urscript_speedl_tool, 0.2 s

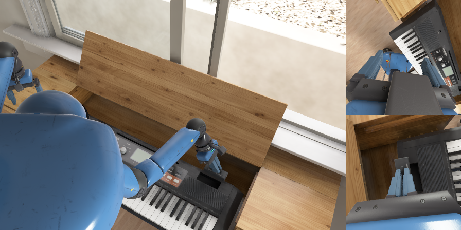R 194 1073 641, 43 87 -26, -51 0 -86, 7. L -566 872 837, 0 100 0, 96 0 27, 94. Camera 1231, 1 76 65, 100 -1 0

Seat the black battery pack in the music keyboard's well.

speedl(in_tool([-0.027, -0.001, -0.004, 0.00, 0.00, 0.00]), a=5) # right
rq_move(254) # right
speedl(in_tool([0.000, 0.000, 0.000, 0.00, 0.00, 0.00]), a=5) # left
rq_move(0) # left
